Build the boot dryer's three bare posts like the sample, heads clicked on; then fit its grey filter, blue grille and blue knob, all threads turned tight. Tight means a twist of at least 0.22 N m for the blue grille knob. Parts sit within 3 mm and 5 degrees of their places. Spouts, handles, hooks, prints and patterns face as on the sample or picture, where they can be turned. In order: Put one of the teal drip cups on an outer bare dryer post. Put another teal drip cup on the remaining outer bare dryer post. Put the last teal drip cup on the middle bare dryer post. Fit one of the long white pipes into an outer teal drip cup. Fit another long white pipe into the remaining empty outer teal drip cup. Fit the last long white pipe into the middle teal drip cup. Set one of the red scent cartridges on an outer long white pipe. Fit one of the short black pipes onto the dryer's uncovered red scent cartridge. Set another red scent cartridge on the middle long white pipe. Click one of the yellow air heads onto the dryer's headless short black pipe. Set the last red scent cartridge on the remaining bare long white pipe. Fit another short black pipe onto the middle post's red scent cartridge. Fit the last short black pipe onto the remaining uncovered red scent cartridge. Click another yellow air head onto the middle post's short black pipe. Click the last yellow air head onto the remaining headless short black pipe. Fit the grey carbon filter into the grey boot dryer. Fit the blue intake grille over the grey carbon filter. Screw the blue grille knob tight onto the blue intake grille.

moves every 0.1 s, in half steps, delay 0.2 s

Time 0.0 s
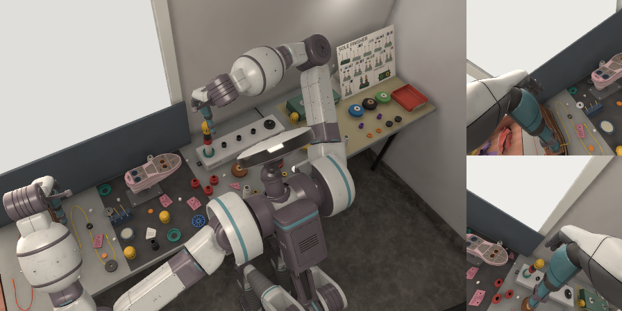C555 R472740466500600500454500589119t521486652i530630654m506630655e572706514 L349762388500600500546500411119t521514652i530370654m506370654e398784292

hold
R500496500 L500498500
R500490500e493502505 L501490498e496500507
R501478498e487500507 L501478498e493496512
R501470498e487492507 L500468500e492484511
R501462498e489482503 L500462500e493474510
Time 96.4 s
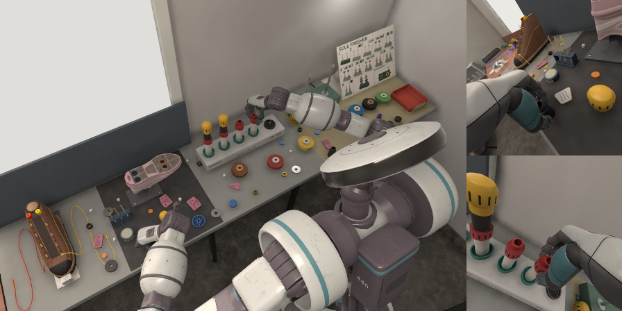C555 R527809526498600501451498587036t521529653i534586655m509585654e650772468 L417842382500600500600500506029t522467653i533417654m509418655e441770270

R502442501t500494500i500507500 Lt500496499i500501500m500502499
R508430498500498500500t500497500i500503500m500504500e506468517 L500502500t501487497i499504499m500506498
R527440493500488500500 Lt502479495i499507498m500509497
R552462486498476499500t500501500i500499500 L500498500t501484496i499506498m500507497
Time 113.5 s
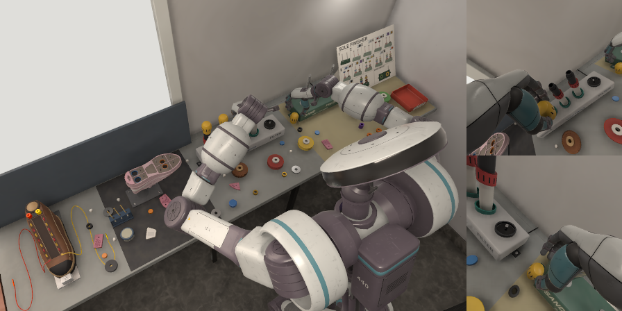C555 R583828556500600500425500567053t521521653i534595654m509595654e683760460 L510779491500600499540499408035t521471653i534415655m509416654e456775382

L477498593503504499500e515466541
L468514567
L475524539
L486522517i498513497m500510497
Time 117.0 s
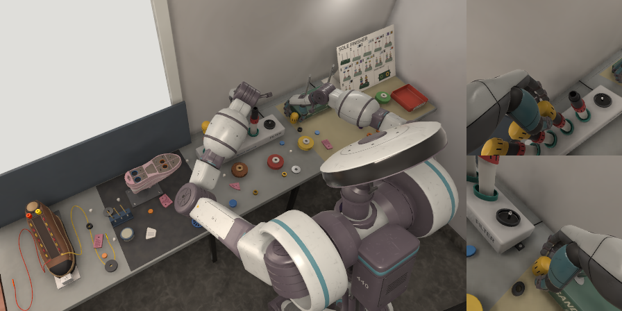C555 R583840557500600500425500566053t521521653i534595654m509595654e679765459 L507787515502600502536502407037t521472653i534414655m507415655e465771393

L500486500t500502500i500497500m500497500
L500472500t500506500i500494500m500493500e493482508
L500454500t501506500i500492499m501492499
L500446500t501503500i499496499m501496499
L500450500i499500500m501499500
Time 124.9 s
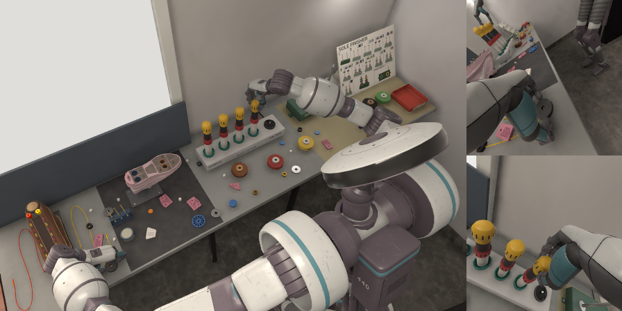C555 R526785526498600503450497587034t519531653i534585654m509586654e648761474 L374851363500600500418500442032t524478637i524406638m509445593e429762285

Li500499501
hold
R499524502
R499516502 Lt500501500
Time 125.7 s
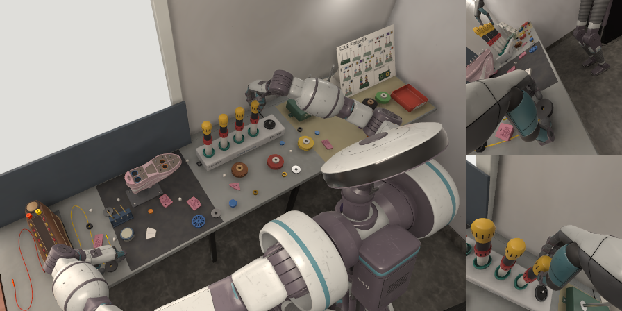C555 R526786526499600502450498587034t519531652i534585654m509586654e648762474 L374851363500600500418500442032t524478637i524406638m509445593e429762285

Li499498502
hold
Lt501498497i500501498
L500506500t500494497i500504497
L500502500i501504497
Li501504499
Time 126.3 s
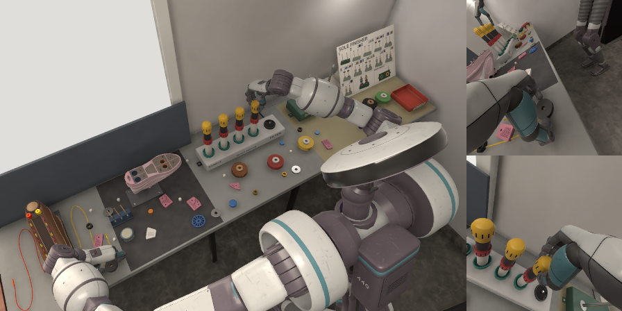C555 R526786526499600502450498587034t519531652i534585654m509586654e648762474 L374851363500600500418500442032t524478636i524406638m509445593e429762285

Lt500501501i500499500
L502502501t501498501i500503500m500500498
Lt501495500i501506499m500501496
L500502500t501494499i501507498
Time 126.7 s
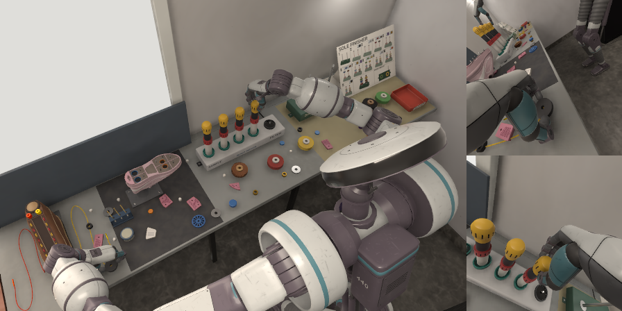C555 R526786526499600502450498587034t519531652i534585654m509586654e648762474 L374851363499600500418500442027t524475634i525409636m509445593e429761284

Lt500490496i501509497m500500496
Lm500500496
Lm500500496
Lt501492497m500500496
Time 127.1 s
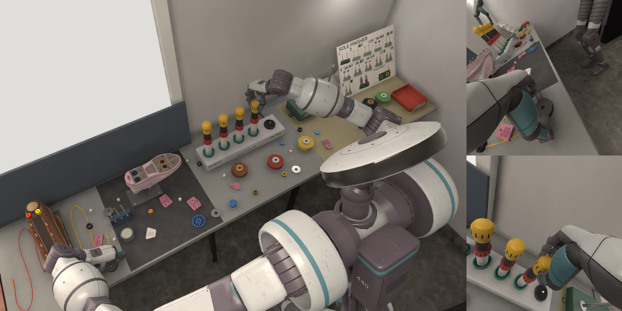C555 R526786526499600502450498587034t519531652i534585654m509586654e648762474 L374851363499600500418499442025t524474635i525411635m509446588e429762284

Lm500500496
hold
Lm500500496
L503502499
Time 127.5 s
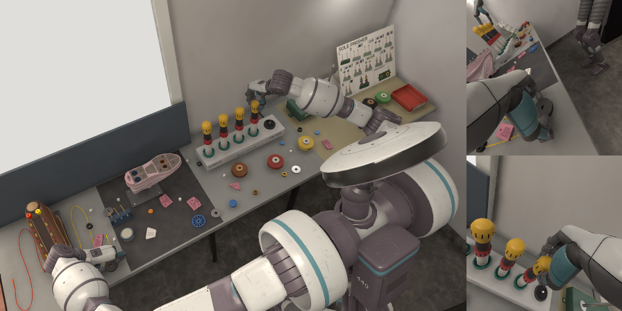C555 R526786526499600502450498587034t519531652i534585654m509586654e648762474 L374851363499600500418499442025t524473633i525411635m509446583e429762285

hold
L500500500m500498499
hold
Rt503523494i498489498m499489497
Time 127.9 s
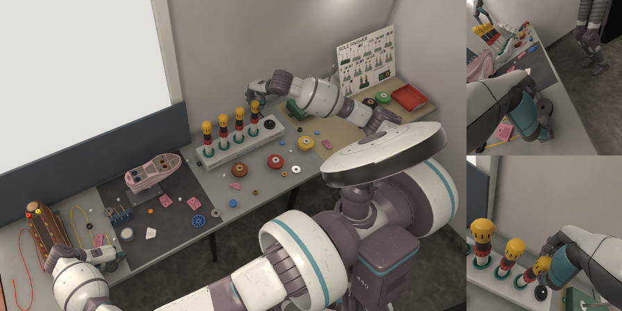C555 R526786526499600502450498587034t519531652i534585654m509586654e648762474 L374851363499600500418499442025t524473633i525411635m509446579e429762284

R500500500t499500500i500499500m500499500 L500500500
Rt500499500i500501500m500501500 L500496500
hold
Rt501501500i500501500m500501500 L500494500
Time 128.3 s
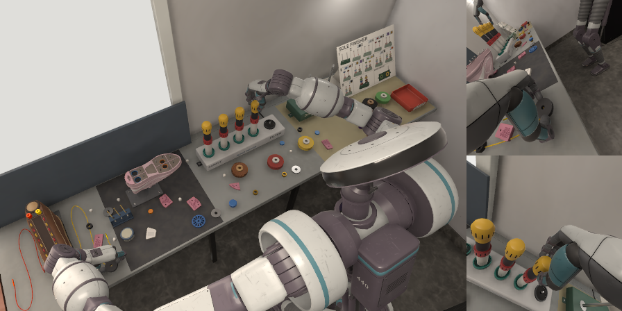C555 R526786526499600502450498587037t518529653i534586655m509586654e648762474 L374851363499600500418499442025t524473633i525411635m509444579e429762284

R500500500t501500500i500501500 L501492498
R500490500t501496500i500505500m500504500 L500482500
R500474500t502491500i499510500m500510500 L500470500e492478491
R500454500t502489500i499511500m500512500 L502448501500498500500
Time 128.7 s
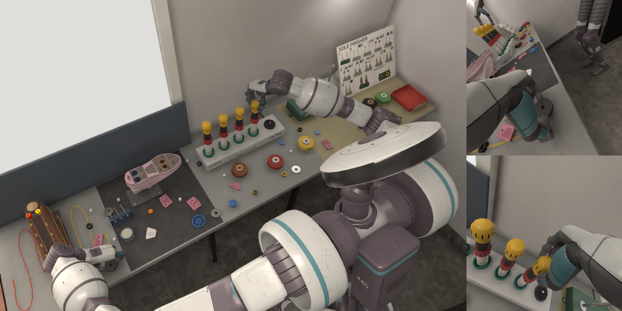C555 R526786526499600502450498587039t519528653i535588655m509588654e648762474 L374849363499600500418499442025t524473633i525411635m509444579e429761284

R504436498t502493500i499506500m500507500e495468516 L507422504500494500500
R519440488t501498500i500501500m500501500 L521406512501490498500
R545458475500502500500m500498500 L534400524501486498500
R570490462498502499500 L554408538501484498500
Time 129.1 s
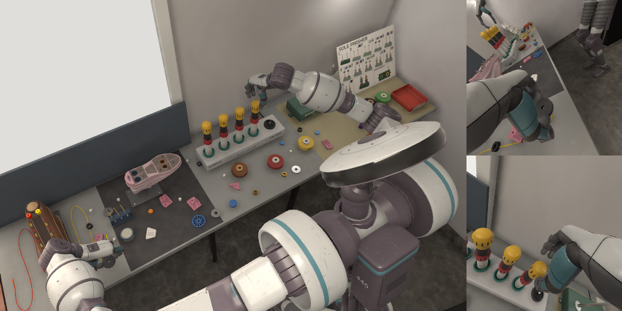C555 R527776526499600502450497587060t521518653i534598655m509599654e648758476 L375837364499600500420499440025t525473633i525411635m509444579e428754279

R588514456498504499500 L569422552501482498500e493436464
R595528451498504499500 L579438559501482498500
R594538448498504499500e607492458 L586454563501482498500
R593540450498504499500 L590466568501482498500
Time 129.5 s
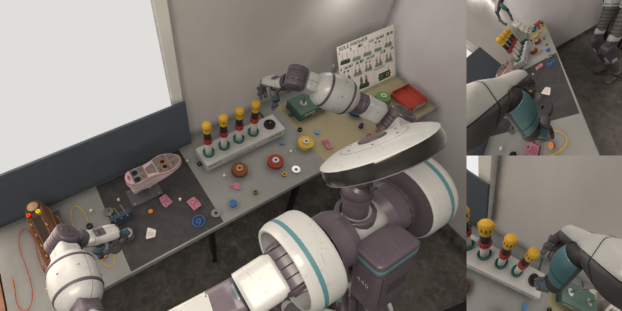C555 R542774518499600502452497588058t521519653i534597655m509597654e660756473 L387819373499600499428499431025t525473633i525411635m509444579e426741270

R592542449 L592476569501482498500
R592548449497504498500 L593488570501482498500
R590548453 L592492572503482499500
R587552453498504499500 L592494572503484499500
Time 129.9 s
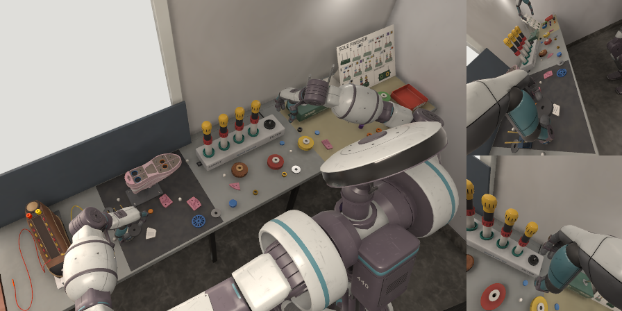C555 R561783507499600502454498589058t521519653i534597655m509597654e682754463 L405812386499600499437498422025t525473633i525411635m509444579e426735268

R584560454498504499500 L593498570503484499500
R581566456497504501500 L593500570503482499500
R575574458497504501500e572440451 L593500570503482499500
R565582464 L592498572501482498500
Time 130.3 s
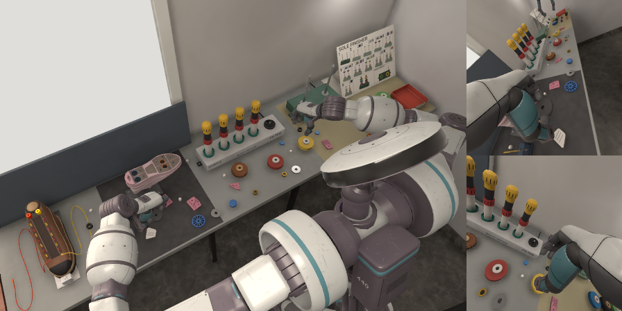C555 R579794497500600501457499590058t521519653i534597655m509597654e702746452 L424812401499600499447499415025t525473633i525411635m509444579e426741271

R553590473498502499500 L592500569501482498500
R536584482498502499500 L591500571502482501500
R519566490 L592502572502484501500
R506542497 L592500572500484500500
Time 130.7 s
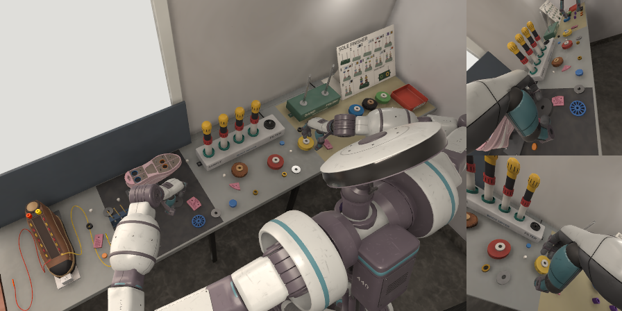C555 R591811490500600500459500591058t521519653i534597655m509597654e714737443 L443811416500600499459499409025t525473633i525411635m509444579e427754280

L593500570501482498500
R500504500 L592500569503482499500
L592500569502482501500
L593500570502484501500
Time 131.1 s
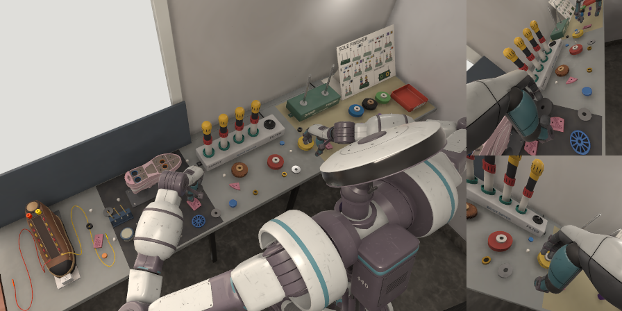C555 R593818489500600500459500591058t521519653i534597655m509597654e715739441 L463811431500600499470499404025t525473633i525411635m509444579e431769295

L593498570502484501500
L593500570500482500500
L593500570500482500500
L593500570502482501500
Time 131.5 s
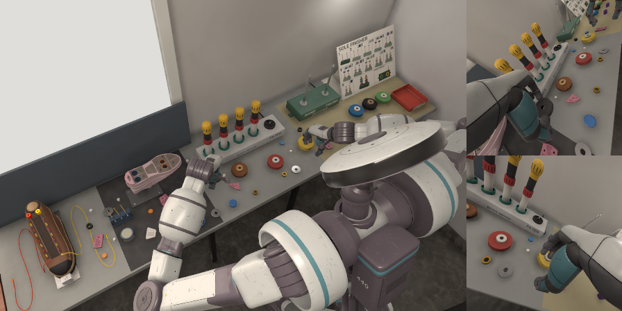C555 R593818489500600500459500591058t521519653i534597655m509597654e715739441 L482811445500600500482500402025t525473633i525411635m509444579e439784313

L592500569502482501500
L593500570502484501500
L593500570500484500500
L593500570500482500500
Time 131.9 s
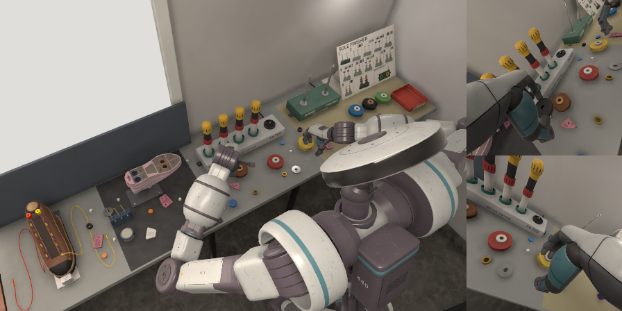C555 R593818489500600500459500591058t521519653i534597655m509597654e715739441 L501811460500600499495499400025t525473633i525411635m509444579e451795335

L593500570502482501500e575520594
L592500572502484501500e576512592
L591498571502484501500e580508590
L590500573500482500500e583506587
